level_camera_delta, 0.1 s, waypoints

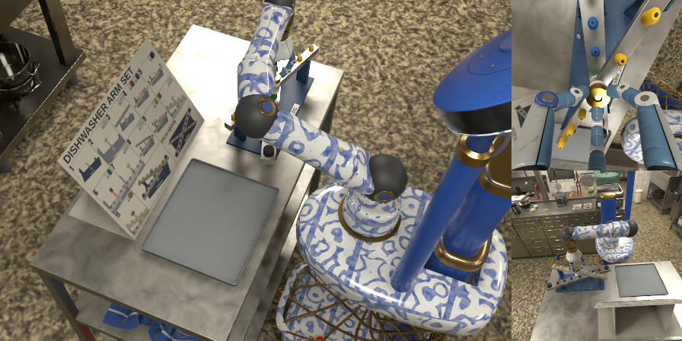R 84 1211 1139, 0 100 0, 78 0 -63, 28, tips 0 -21 146, 20 12 146, -18 11 146. Base. Camera 1360, 2 83 56, 100 -3 0

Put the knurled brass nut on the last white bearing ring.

R501499502500565500503t500498500i501500500m498501500 B500500500
